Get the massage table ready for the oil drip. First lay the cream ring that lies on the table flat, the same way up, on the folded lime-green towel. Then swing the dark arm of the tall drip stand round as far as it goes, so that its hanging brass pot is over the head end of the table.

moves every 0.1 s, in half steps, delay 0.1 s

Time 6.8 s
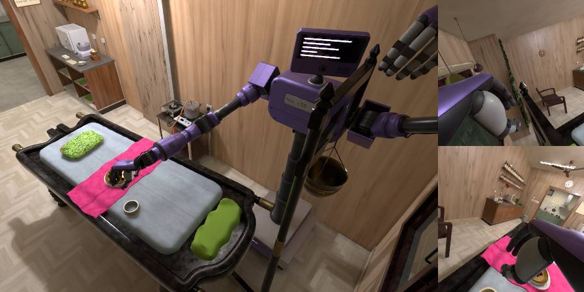C542 R328845538467593482410474534043t527547717i537617719m507617720r478618713l452622691e478778624 L639592449452588496558535573045t526454717i537383719m507383719r478382713l452378692e747642445

R505552503e511522436 L500550502e463560476
R505552503e509518436 L500552502e468560477
R505546503e508514438 L503548503e471556480
R505538505e505512443 L505542505e471550484
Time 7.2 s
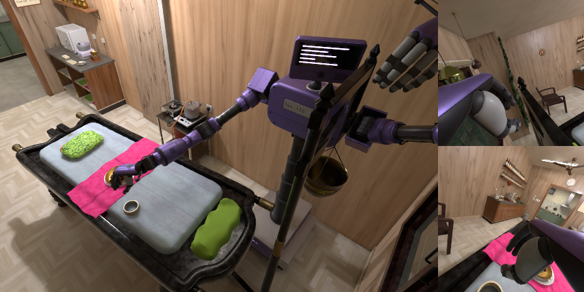C542 R328856537467593482410475534043t527547717i537617719m507617720r478618713l452622691e481789621 L638603448452588496558535573045t526454717i537383719m507383719r478382713l452378692e744654442

R503534505e501510446 L503536505e472546488
R503540503e501510446 L501538504e472548488
R503542503e500512449 L501540504e472550488
R505544503e500514451 L500542502e472552486
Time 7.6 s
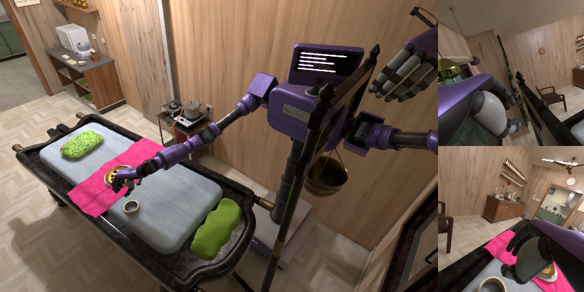C542 R328865537467593482410474534043t527547717i537617719m507617720r478618713l452622691e482800619 L638612448453588496559535573045t526454717i537383719m507383719r478382713l452378692e742663442

R505538505e500512451 L503542503e472552486
R503540505e500510451 L503542505e474552486
R503540505e498512451 L503540505e474552488
R505538503e499514453 L503538503e472550488
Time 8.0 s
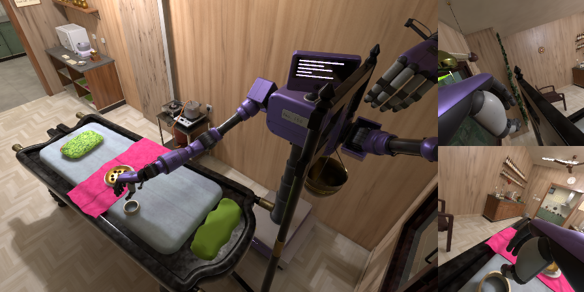C542 R328875538467593482410474534043t527547717i537617719m507617720r478618713l452622691e483810618 L638622449452588496559535573045t526454717i537383719m507383719r478382713l452378692e740673441

R505528503e500514457 L500530502e469544491
R505514503e497498455 L503518503e471530491
Re495476456
hold
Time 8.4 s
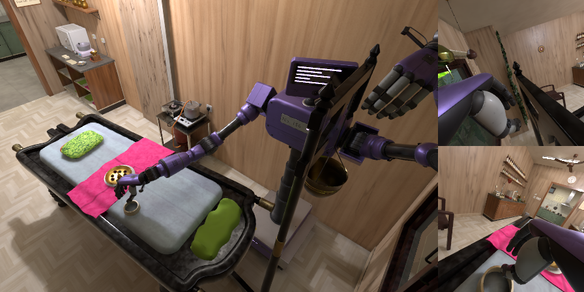C542 R328879537466592482410474534043t527547717i537617719m507617720r478618713l452622691e484818616 L638626448453588497559534573045t526454717i537383719m507383719r478382713l452378692e738678441

hold
hold
hold
R503508503500500502500t500504500i500496500m500494499r500495500l500495500
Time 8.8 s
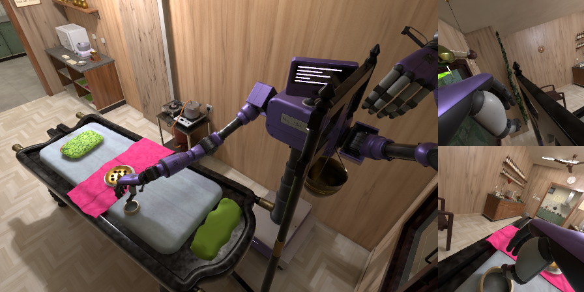C542 R328879537466592482410474535043t527547717i537617719m507617720r478618713l452622691e484818616 L638626448453588496559535573045t526454717i537383719m507383719r478382713l452378692e738678441

R503516503
R503526505499500502500m500494499r500495500l500495500
R503530505t500503500i500496500m500496500r500495500l500495500
R503536505499500504500t499503500m500496500r500495500l500495500
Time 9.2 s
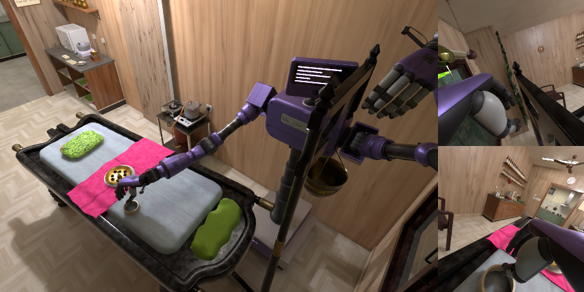C542 R328885538466592482410473534034t527551717i537612719m507610719r478612713l452616691e485818615 L638626448453588497559534573045t526454717i537383719m507383719r478382713l452378692e738678441

R503536505i500496500m500496500r500495500l500495500
R506536507497502505500t500503500i500496500m500496500r500495500l500495500 L503498503
R506532507t500503500i500496500m500496500r500495500l500495500
R508528506t500504500i500496500m500496500r500495500l500495500
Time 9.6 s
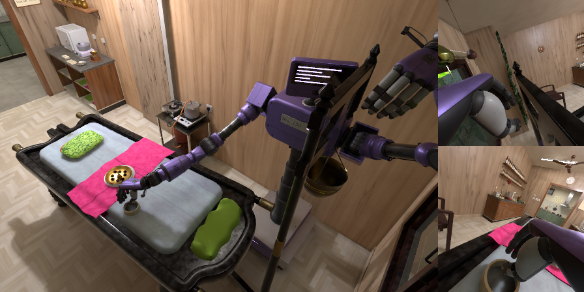C542 R327892537464591481411471535026t526555717i537608719m507606719r478606713l452610691e485818614 L638626448453588497559534573045t526454717i537383719m507383719r478382713l452378692e738678441

R508522506499502504500t500504500i500496500m500496500r500495500l500495500
R508514508t500504500i500496500m500496500r500495500l500495500
R511510510t500504500i500496500m500496500r500495500l500495500
Rt500503500i500496500m500496500r500495500l500495500
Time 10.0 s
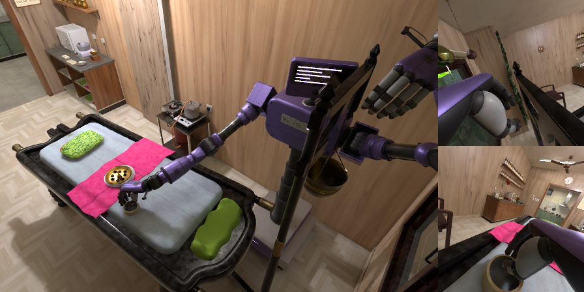C542 R327897537462590481412470535015t527560717i537603719m507601719r478600713l452603691e486817612 L638626448453588497559534573045t526454717i537383719m507383719r478382713l452378692e738678441

R510502508t499502500i500496500m500496500r500495500l500495500
Rt499502500i500496500m500496500r500495500l500495500
Rt499502501i500496500m500496500r500496500
Ri500495500m500496500
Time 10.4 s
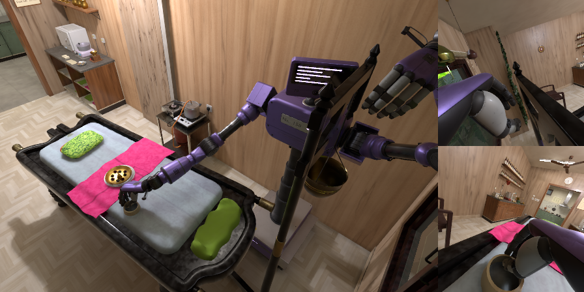C542 R327898537462590481411470535006t527564717i537598719m507595719r478594713l452596691e485816611 L638626448453588497559534573045t526454717i537383719m507383719r478382713l452378692e738678441

Rt499499500i500499500m500501500l500499500
Rt500506497i500496498m500499499
Rt501515495i499492496m500497498
R512498507t502521493i499489496m500495498 Lt500497500i500504500m500504500r500504500l500505500
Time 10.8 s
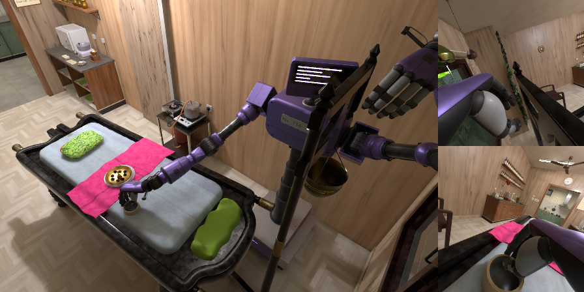C542 R327898537461590482412469535003t527566716i537596719m507594719r478592713l452595691e485816611 L638626448453588497559534573045t526454717i537383719m507383719r478382713l452378692e738678441

R514490507t502519494 Lm500505500r500505500l500506500
R514480505i500489496m500494498r500499500l500499500 Lt500497500i500505500m500505500r500505500l500506500
R517466502498498500500t502518494i499488496r500498500 Lt500497500i500505500m500505500r500505500l500506499
R523458501498496500500t502519494i499488496 Li500505500m500505500r500505500l500506499
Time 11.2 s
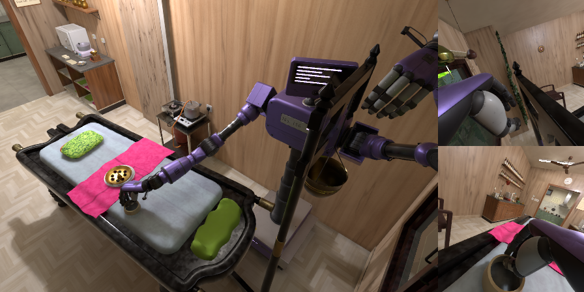C542 R328895537461590481411470535002t527567716i537596719m507594719r478591713l452595691e487820614 L638626448453588497559534573035t526450717i537389719m507388719r478388713l451386691e738678441

R536458497498496500500l500499500 Lt500497500i500505500m500505500r500505500l500506500
R546460493500494500500 L503498503500500500500t500497500i500505500m500505500r500505500l501505500
R557464488500492498500 Lt500497500i500505500m500505500r500505500l501505500
R568466485500490498500 Lt500497500i500505500m500505500r500505500l500505500
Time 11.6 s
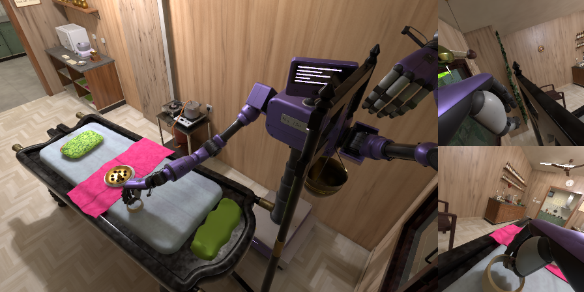C542 R338886535461590479410469532002t527567717i536596719m507594719r478590713l452594691e492831623 L638626448453588497559534573025t526447717i536395719m507395719r478395713l452393691e738678441

R582472482500490498500 Lt500496500i500505500m500505500r500505500l500505500
R590474480501488498500 Lt500496500i500505500m500505500r500505500l500505500
R593480477501488496500e523524511 Lt500496500i500505500m500505500r500505500l500505500
R594484479501488496500 Lt500496500i500505500m500505500r500505500l500505500
